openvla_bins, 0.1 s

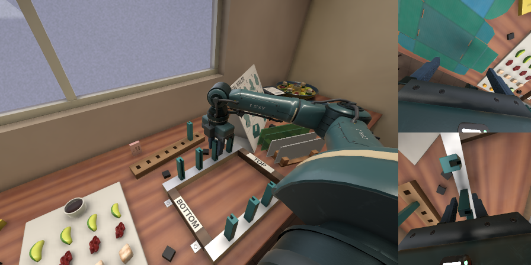R 60 59 605, 0 81 59, 59 47 -65, 35. L -521 272 91, 0 81 59, 58 -48 65, 110. Base. Camera 489, 0 -81 -59

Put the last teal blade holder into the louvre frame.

128 122 124 128 128 128 81 128 128 128 128 128 128 255 128 128 128
